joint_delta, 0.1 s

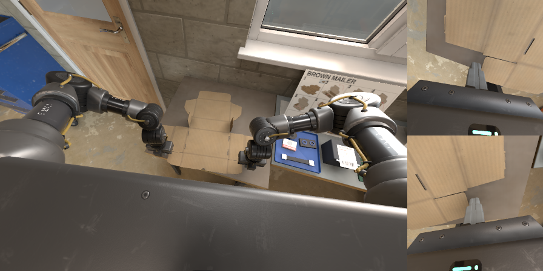R joints 70 21 -116 116 -71 -31 6, 338 -180 29, 1 -6 -100, -3 -100 6, 0. L joints 69 33 -114 117 -68 -32 -9, 348 244 29, 1 5 -100, -2 -100 -6, 0. Torso joints 819. Base. Camera 113 9 725, 46 6 -88, 13 -99 0

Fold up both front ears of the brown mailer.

R479492495473510491483500 L479493496477512486485501 B500500500
